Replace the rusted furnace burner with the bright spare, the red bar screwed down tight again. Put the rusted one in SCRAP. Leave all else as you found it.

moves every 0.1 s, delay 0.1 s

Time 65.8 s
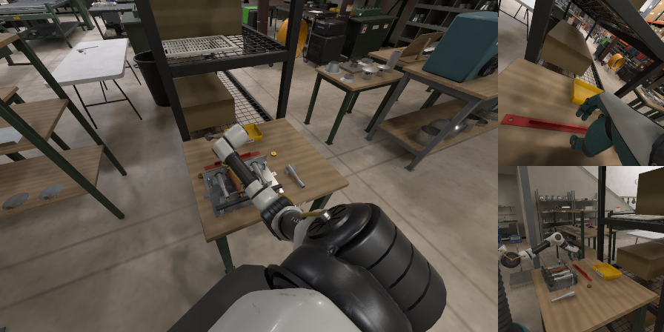C548 R478643406491599513500487599036t515521624i524572625m507572625r490541565l479539559e521621309 E458547

R502497480500519504500
R503497480500520504500r500500501
R502497480501520505500
R502499480501520505500
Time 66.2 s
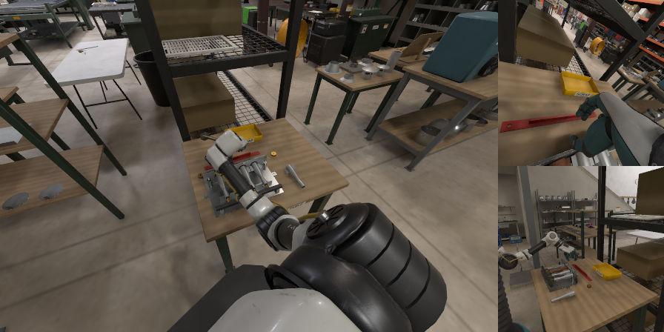C548 R480642399489598516528487595036t515521624i524572625m507572625r490540566l479539559e518625303 E458547

R502500480500519504500
R502501481500519504500
R502502481500520504500
R502503480500520505500
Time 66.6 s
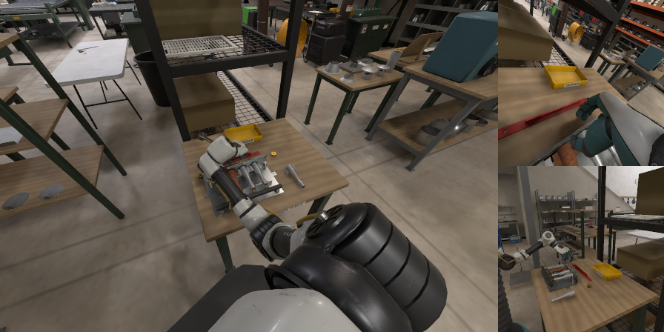C548 R480643392487597521554489584036t515521624i524572625m507572625r490541566l479539559e514627297 E458547

R502504480500520505500
R502504480500519504500
R502505480500519504500
R502506480500520505500
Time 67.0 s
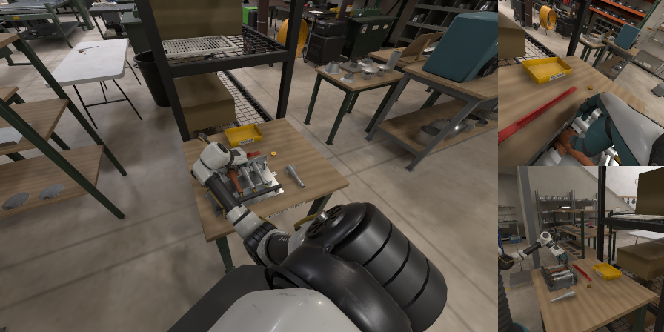C548 R481645384487596524575494565036t515521624i524572625m507572625r490541566l479539559e509628292 E458547

R501508481500519505500
R501512483500517504500
R501518485500514503500
R501521491500509502500
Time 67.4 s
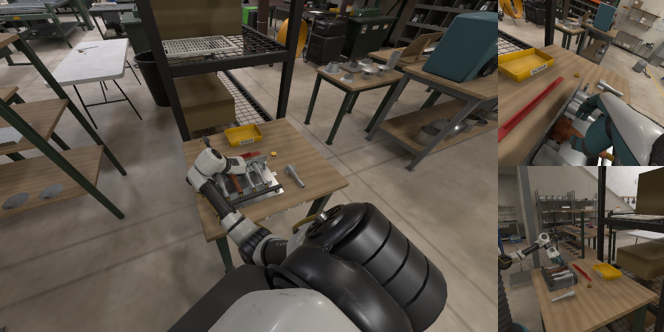C548 R482650377487595528590499544036t515521624i524572625m507572625r490541566l479539559e506629288 E458547

R501521496500504501500
R500518498
R500514498
R499509499
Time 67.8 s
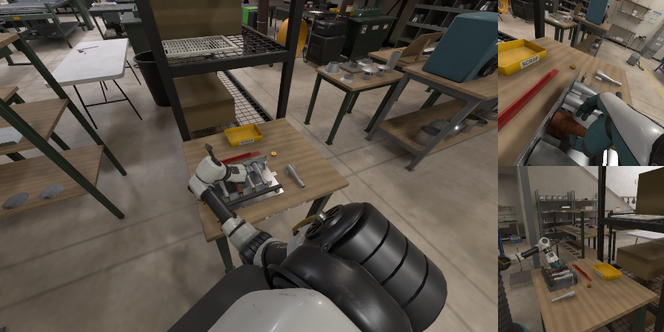C548 R482658376488595529592500539036t515521624i524572625m507572625r490541566l479539559e507630286 E458547

R499504499
hold
hold
R500498499
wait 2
Rt500505500i500495500m500495500
hold
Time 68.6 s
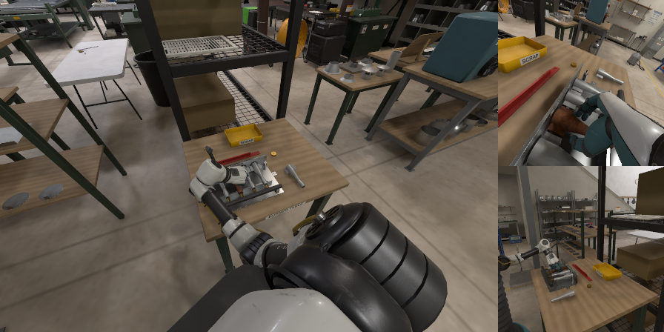C548 R482661376488595528592500539036t515521624i524572625m507572625r490541566l479539559e507630285 E458547

Ri500495500m500495500
Rt500504500i500494500m500495500
Rt500504500i500495500m500495500
Rt500501500i500499500m500495500
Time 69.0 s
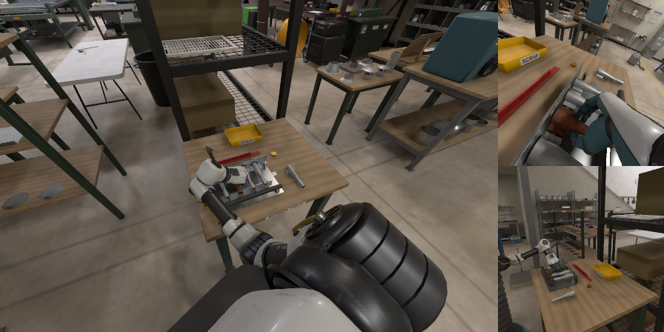C548 R482661376488595529592500539025t515526624i524567626m507566625r490541566l479539559e507630285 E458547

Rt500499500m500494500
Rt500505499i499495499m500498499
Rt501517496i499490498m499494497r500500498l500500498
Rt502528491i498486496m499490495r500500497
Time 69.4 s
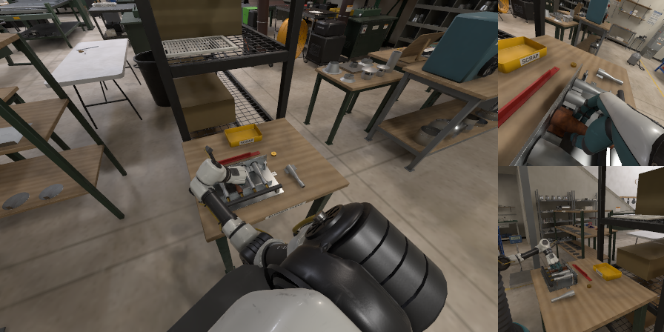C548 R482660376488595529592500539023t515526625i524565626m507562626r490541566l479539559e507630285 E458547

Rt503530489i498485495m499488494l501500497
Ri498484494m499486494r500500497
R500495499r500500497l501501498
R500488499l500500498
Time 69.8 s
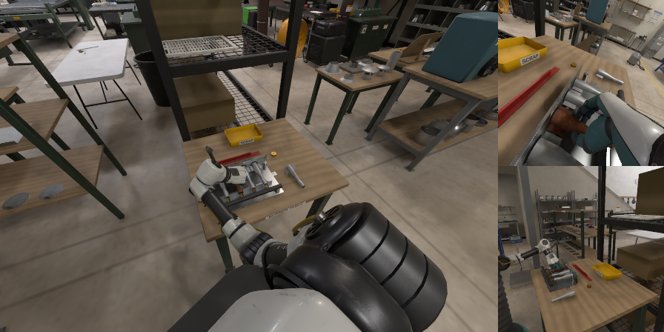C548 R482660376488595529592500539019t515529624i524564626m506562625r490540563l479539556e507630285 E458547

R500478499t503529489r500500497l500500498
R500468498
R500461497t504529489m500487494r500501497l500501498
R501457496
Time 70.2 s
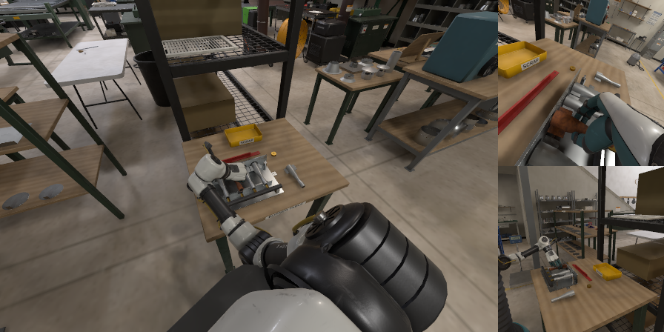C548 R482653376488595529592500539019t514528624i524563625m506562625r490540560l479540554e506629286 E458547

R505459498500497500500
R511467502500493499500i497485495r499501498l500501498
R515479505500490499500
R516488505500489500500
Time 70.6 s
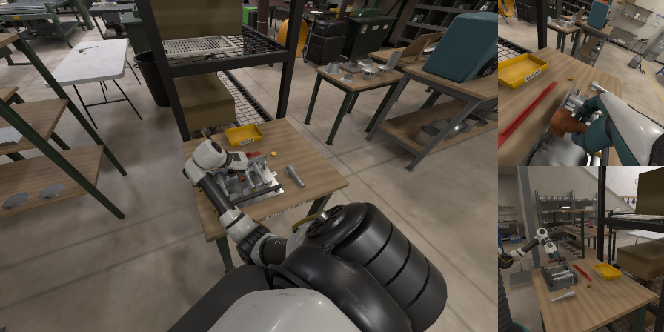C548 R485638376487595528590500543019t514528624i524563625m507562625r490541557l478541552e506628290 E458547

R512494503500491500500
R507496501500495500500
R503497500500498500500
hold
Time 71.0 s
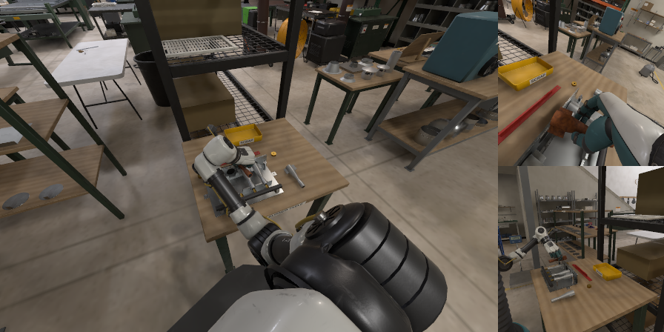C548 R489635377484595526585500553019t514528624i523563626m507562625r490542556l478542551e512629292 E458547

hold
hold
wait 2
R500499499
hold
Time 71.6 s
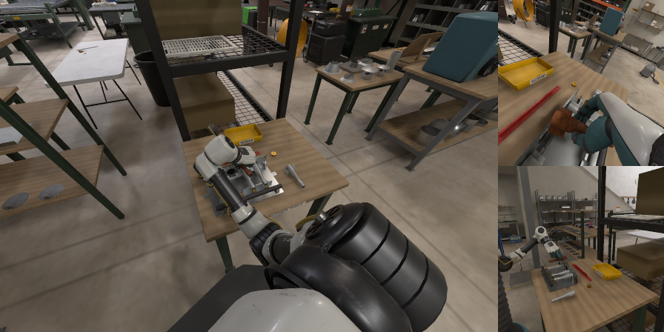C548 R490635378484595526584500554019t514528624i523563626m507562625r490542556l478542551e513629292 E458547

hold
hold
hold
Rt505529489r500501499 B499497505
B496491513
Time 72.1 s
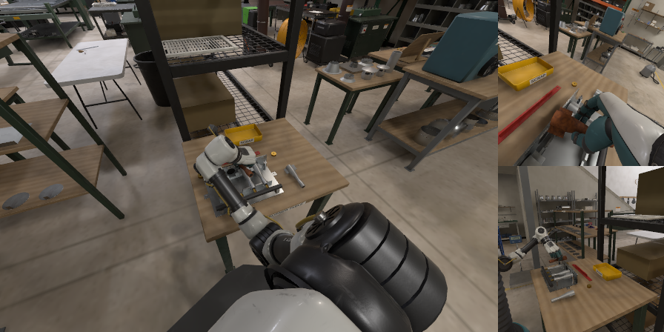C548 R490636378484595526584500554019t514528624i523563626m507562625r490542556l478542551e514629292 E458547

B494483523
B491477532
B489471540
B488467547
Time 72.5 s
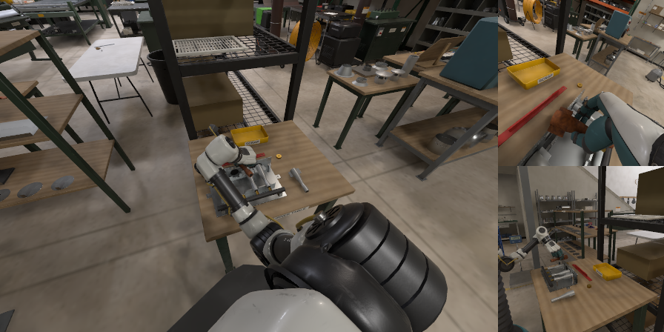C548 R491636378484595526584500554019t515528624i523563626m507561625r490543556l478542551e514629292 E458547

B487463552
B486460557
B485457560
B485456561
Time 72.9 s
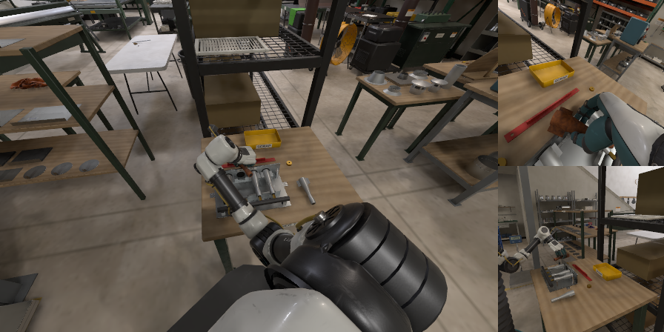C548 R490636378484595526584500554019t515528624i523563626m507561625r490543556l478542551e513629292 E458547

B485457559
B486460556
B487462554
B488466548
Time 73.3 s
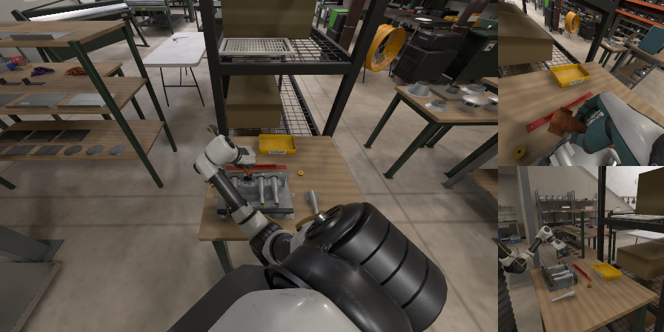C548 R489636378483595526584500554019t515528624i523563626m507561625r490543556l478542551e512629291 E458547

B490471541
B491477533
B493483525
B496490515
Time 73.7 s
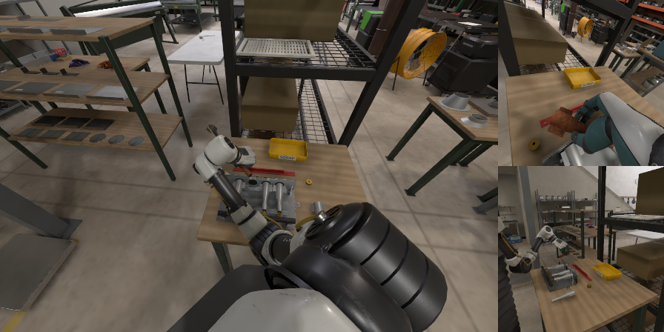C548 R489636377483595526584500554019t515528624i523563626m507561625r490543556l478542551e512629291 E458547

R498498498
hold
hold
hold
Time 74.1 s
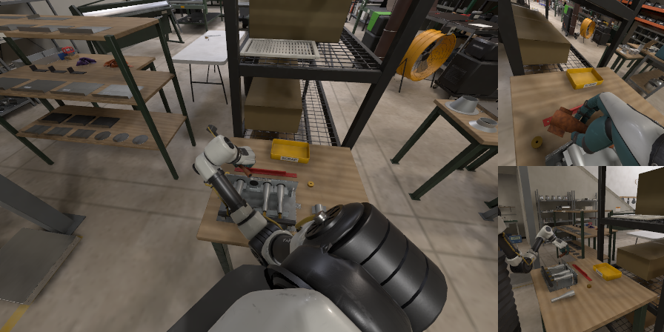C548 R489635377484595526584500554019t515528624i523563626m507561625r490543556l478542551e513629292 E458547

hold
hold
hold
hold
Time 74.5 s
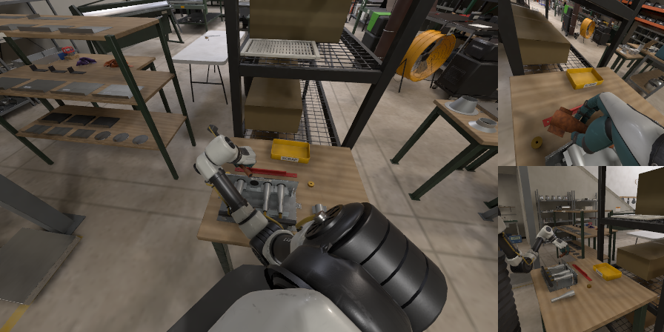C548 R490636378484595526584500554019t515528624i523563626m507561625r490543556l478542551e513629292 E458547

hold
R512498508501496499500
R526498520502492499500
R539499530503488498500
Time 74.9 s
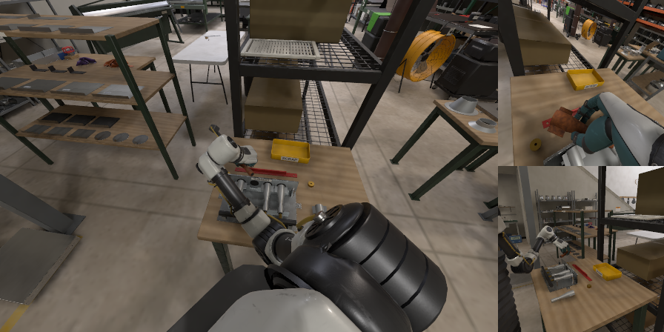C548 R493636380484595526582499557019t515528624i523563626m507561625r490543556l478542551e516629293 E458547

R545501533503486498500
R547502534503485498500
R545503534503485498500
R545505535504485497500
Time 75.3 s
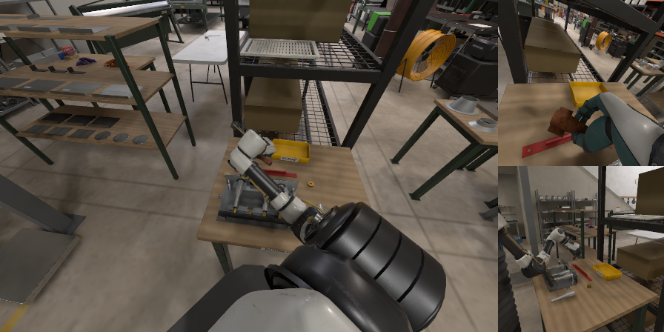C548 R510637394481595526570495571019t515528624i523563626m507561625r490543556l478542551e543624302 E458547

R545507535504485497500
R545510535503485498500
R545512536503485498500
R545514535504486498500
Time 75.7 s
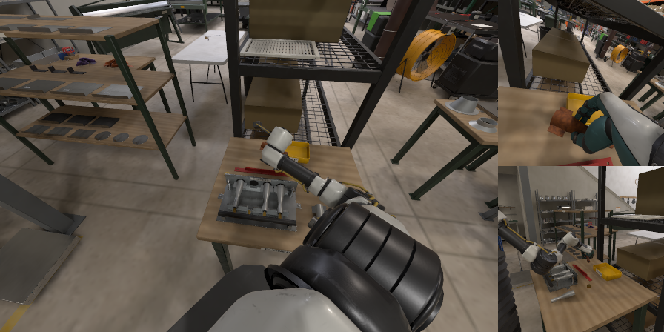C548 R528642409479594525553489584019t515528624i523563626m507561625r490543556l478542551e569608308 E458547

R542514532504487498500
R535512526503489498500
R525509519502492498500
R514505511502496499500
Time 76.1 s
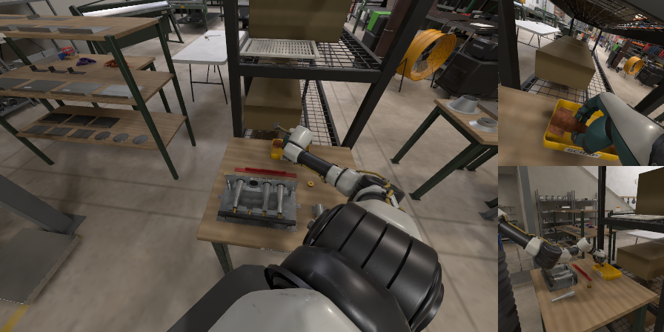C548 R544647421477594525537485592019t515528624i523563626m507561625r490543556l478542551e577598311 E458547

R506502504501498500500
R502500500
hold
hold
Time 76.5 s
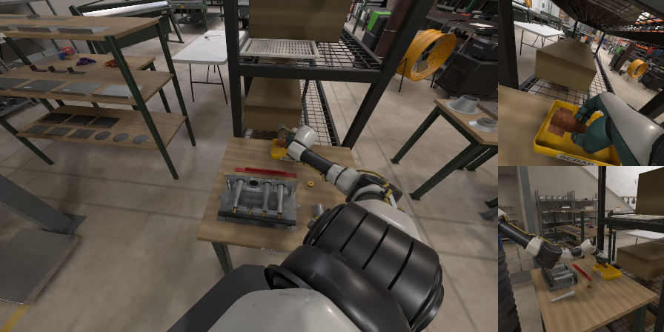C548 R547649424476594525534484593019t515528624i523563626m507561625r490543556l478542551e576598311 E458547

R499498499
hold
R502500504
R508505513501500500500
R512510520501499501500
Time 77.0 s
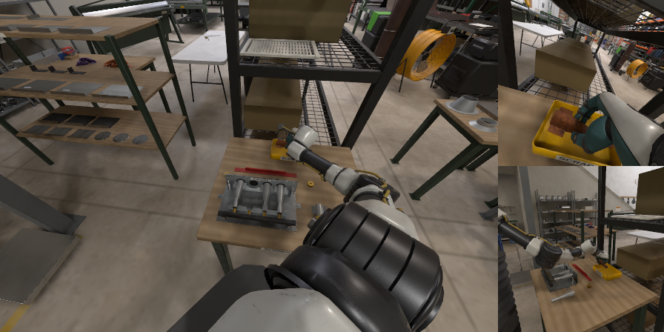C548 R547649425476594525534484593019t515528624i523563626m507561625r490543556l478542551e575599312 E458547

R512514521501499501500
R508517516
R504522508501500501500
R501522502
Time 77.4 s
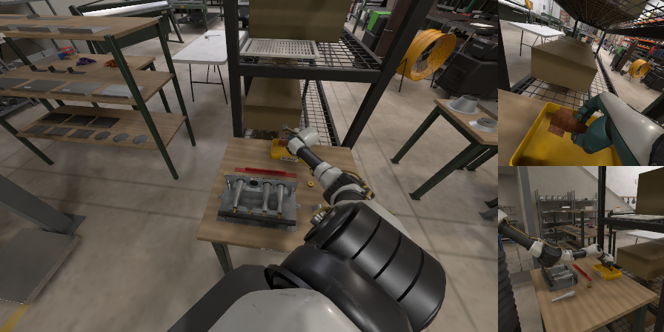C548 R552656433474593526533484593019t515528624i523563626m507561625r490543556l478542551e564603316 E458547

R500518499
R500510498
R500504498
hold
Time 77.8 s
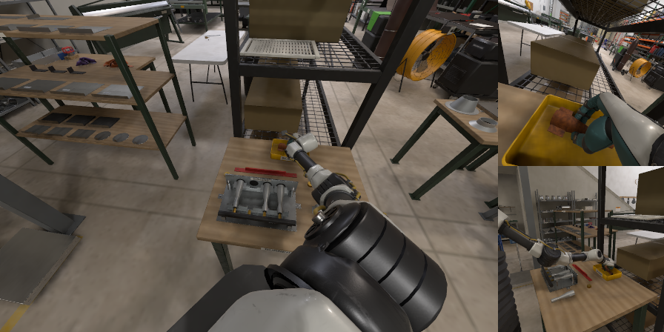C548 R552664433474593526533483593019t515528624i523563626m507561625r490543556l478542551e558606318 E458547

hold
hold
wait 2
R499497497t503529489m499488495
hold
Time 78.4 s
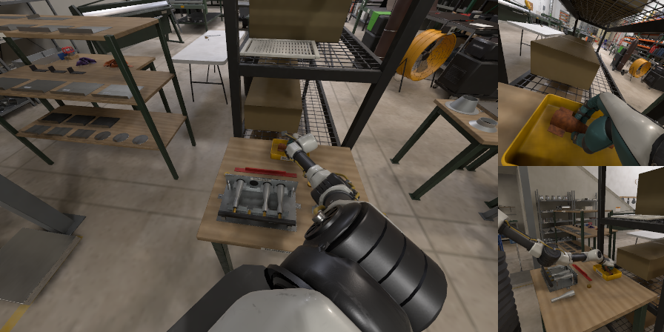C548 R552664433474593526533483593019t515528624i523563626m507561625r490543556l478542551e557606318 E458547

hold
hold
Rt502515496i499492498m499494498
R499498498t501500500i500499500m500499500
Rt500498500i500502500m500502500
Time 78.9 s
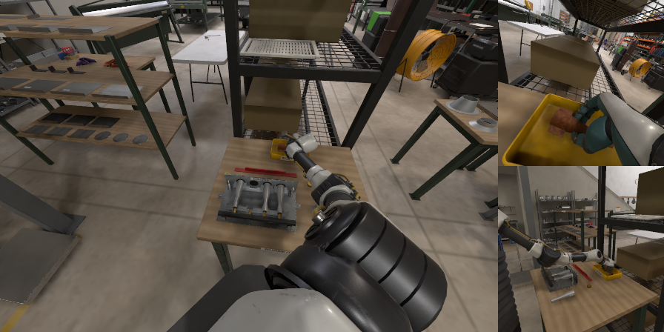C548 R552664433474593526533483593019t515528624i523564626m507562625r490543556l478542551e557606318 E458547

R499496497t500496500i500504500m500504500
R500487497t500494499i500508499m500510499r500499502l500499501
R500477496m500508500r500498506l501497503
R499467493t500498500i500503500m500505500r500499505l501498505
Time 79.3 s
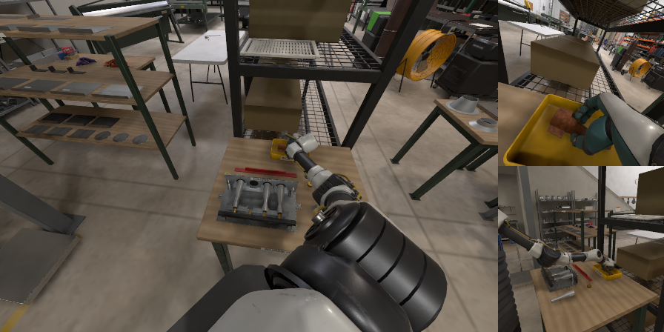C548 R552663433474593526534483593028t515524625i524568626m506566625r490542556l478541551e559606317 E458547

R497464488500502500500r500499503
R493468479500505499500t500502500r500500502l500500502
R489475469499509499500r500500502l500500502
R485481458499513500500t500501500r500500502
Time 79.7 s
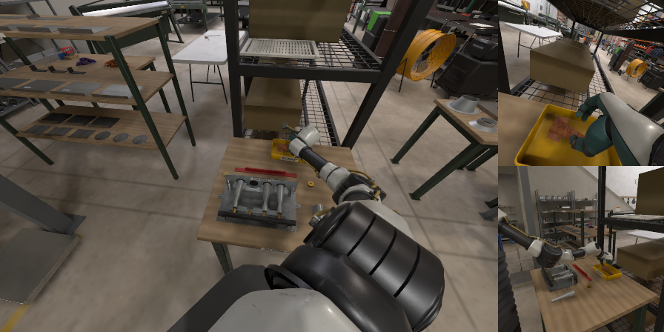C548 R551650429475593527536483591034t515522624i524571626m507571625r490541561l479539556e571600314 E458547

R483483452500516500500r500500502
R481484448501518499500r500500502l500500502
R481484449500518499500r500500502
R484486456500515499500r500500502
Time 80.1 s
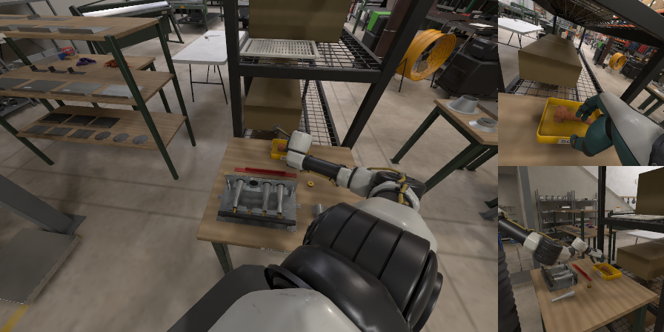C548 R545643411483593532555482582033t515523624i524571626m507571625r490541564l478539557e585590309 E458547

R488489465499512500500l501500501
R493493479499508500500
R496496491
hold
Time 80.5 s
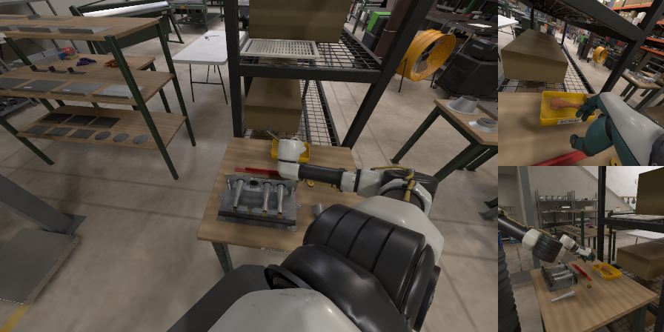C548 R540639397489593535568481571033t515523624i524571626m507571625r490541565l479539559e588587308 E458547

hold
hold
hold
hold
R498500500
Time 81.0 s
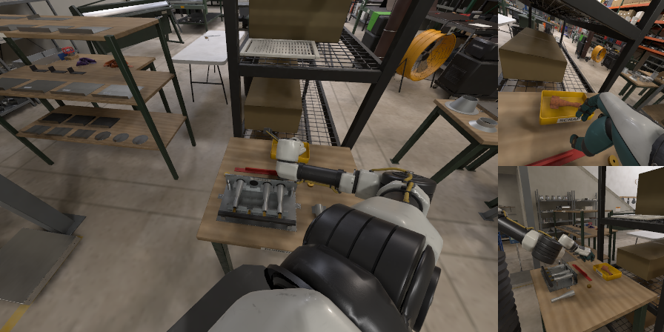C548 R540639396489593535568482571033t515523624i524571626m507571625r490541566l479539559e587588307 E458547

R498500501
hold
hold
hold
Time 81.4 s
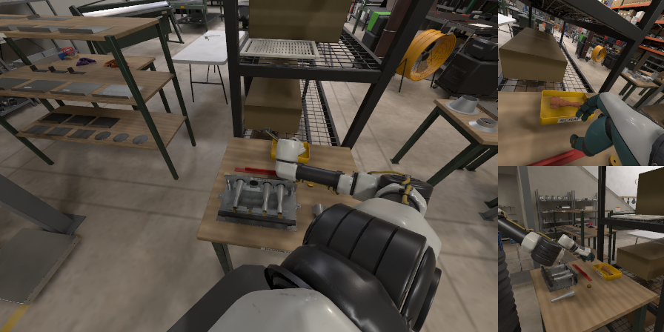C548 R540639396489593535568482571033t515523624i524571626m507571625r490541566l479539559e587591306 E458547

B501501498
B503507489
B507517475
B512526461
B516534448
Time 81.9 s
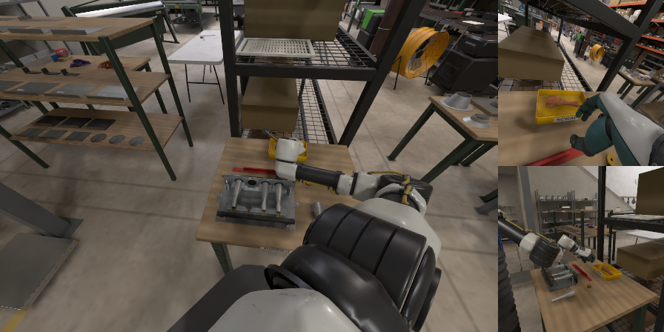C548 R539640396489593534569482571033t515523624i524571626m507571625r490541566l479539559e585591305 E458547

B520541438
B522546431
B524549426
B525549424
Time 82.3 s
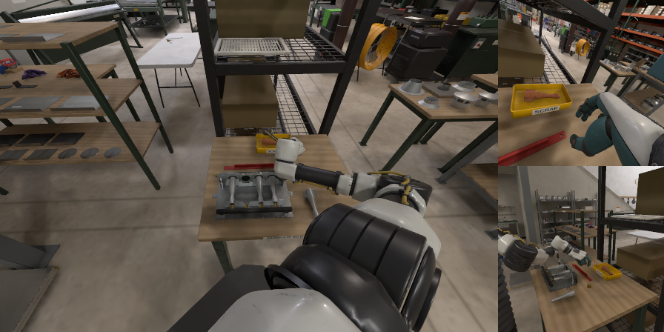C548 R539639396489593535568482571033t515523624i524571626m507571625r490541566l479539559e586591307 E458547

B524547426
B522544432
B519539440
B516532451
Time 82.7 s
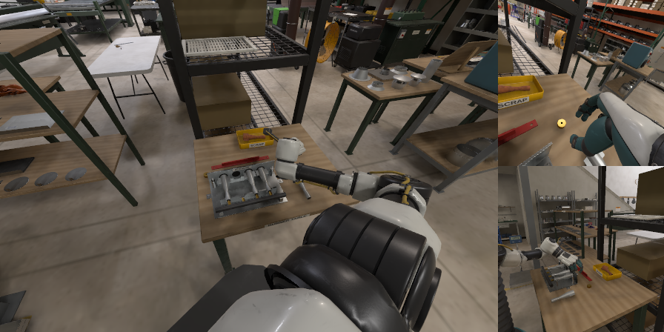C548 R540639397489593535568482571033t515523624i524571626m507571625r490541566l479539559e587591307 E458547

B511523464
B507514478
B502505491
hold
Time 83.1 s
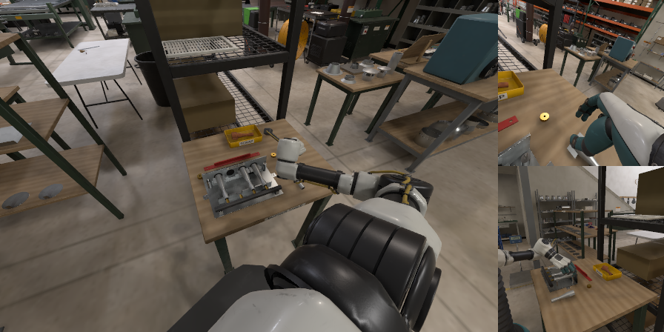C548 R541639397489593535568482571033t515523624i524571626m507571625r490541566l479539559e588590307 E458547

hold
hold
hold
hold
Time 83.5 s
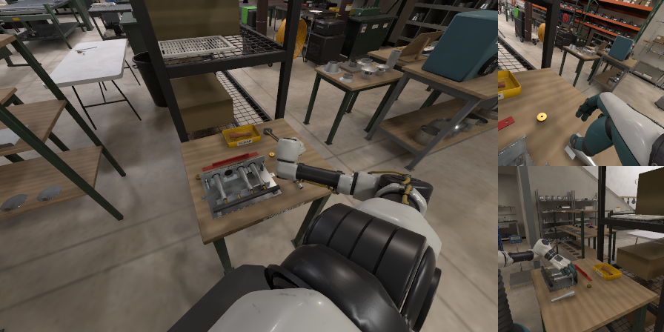C548 R540640397489593534568482571033t515523624i524571626m507571625r490541566l479539559e586591306 E458547

hold
hold
hold
hold
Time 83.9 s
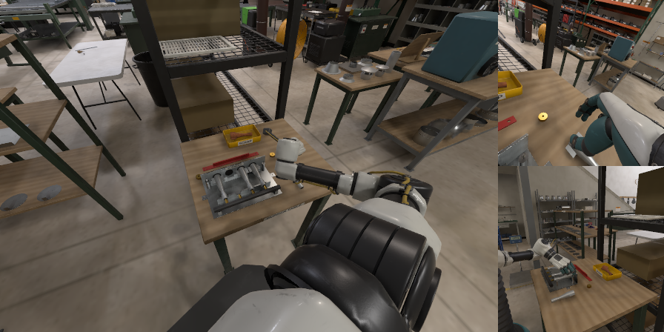C548 R540639397489593535568482571033t515523624i524571626m507571625r490541566l479539559e587591307 E458547

R503505496500504500500t500499500i500501500m500501500
R507512492500509500500
R512519488500514499500
R514522486500516499500
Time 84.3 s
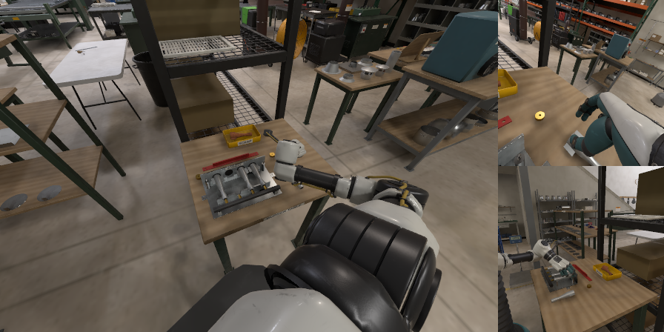C548 R542642395491593535572482567035t515522624i524572626m507572625r490541566l479539559e585596304 E458547

R515525484500518499500
R514525485500517499500
R511527488500514499500
R508527492500510499500
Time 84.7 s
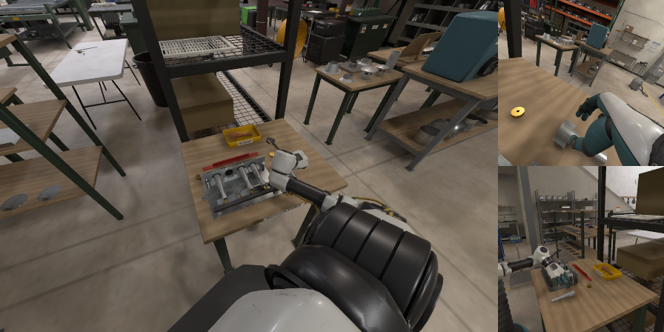C548 R548652389501593536586481548035t515522624i524572626m507572625r490541566l479539559e577610297 E458547

R505524495500506500500
R502519498
R500515499500501500500
R499512499
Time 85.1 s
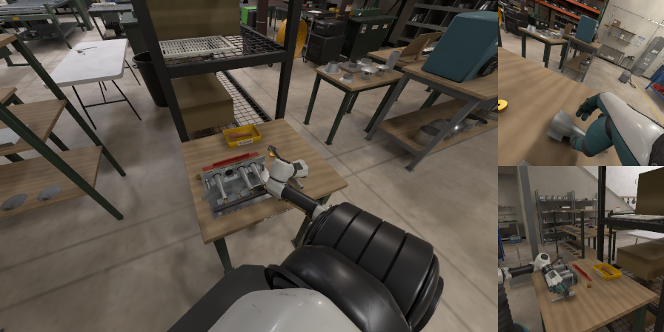C548 R551662387504593535590481539035t515522624i524572626m507572625r490541566l479539559e571617293 E458547

R498506500
R499502500
R499500500
hold
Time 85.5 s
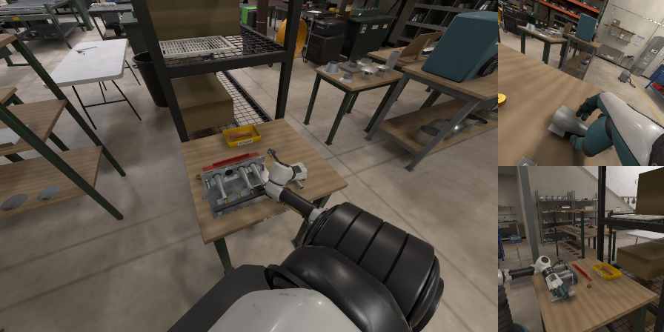C548 R551666387505593535590481539035t515522624i524572626m507572625r490541566l479539559e568619292 E458547

hold
Rt500505500i500494500m500495500
hold
Ri500494500m500495500
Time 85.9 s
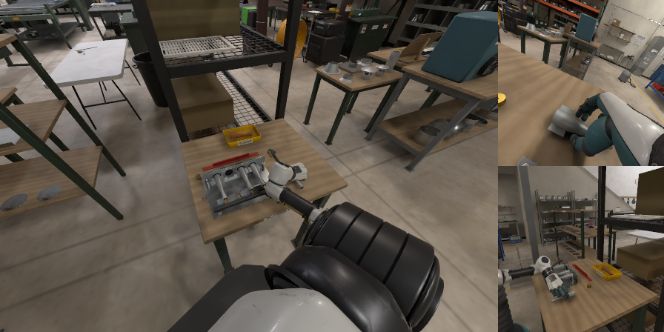C548 R551666387504593535590481539031t515524624i524569626m507570626r490541566l479539559e568619292 E458547

Rt500504500i500494500m500494500
Rt500499500i500498500m500494500
Rm500494500
Rm500494500
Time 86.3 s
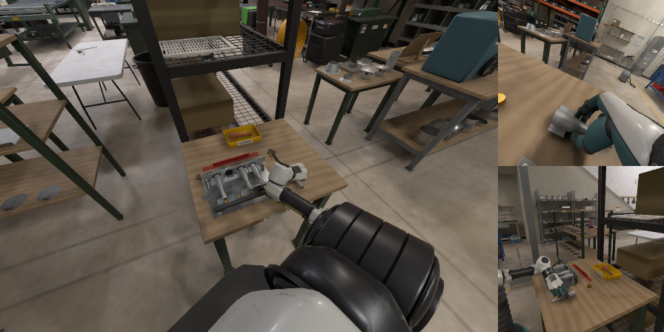C548 R551666387505593535590481539024t515525625i524566626m507563626r490541566l479539559e568619292 E458547

Rt500503499i500497499m500499499
Rt501514497i499492498m499496498r500500499l500500499
Rt502524493i498487496m499492495r500500497l500500497
Rt503530490i498485495m499487494
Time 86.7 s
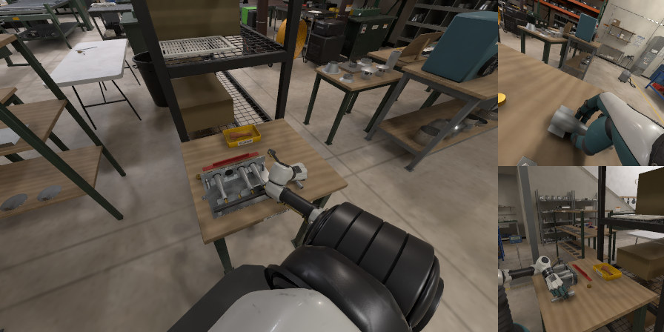C548 R551666387504593535590481539021t515526624i524564626m506561625r490541565l479539559e568619292 E458547

Ri498485495r500500497
R499497499i498484495r500500497l501501498
R499490500l501501498
R498482500r500500497l501501498
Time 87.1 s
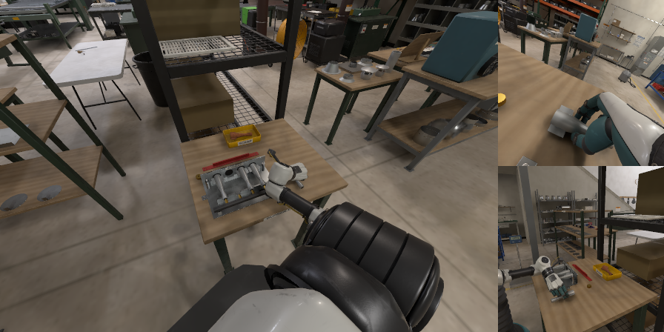C548 R551666387504593535590481539019t515527624i524563626m506560625r490541561l479540556e568619292 E458547

R495470503500500501500l500500498
R490463505499500503500r500501497l500500498
R483459506498500505500
R477463504497500505500r500501498l500501498
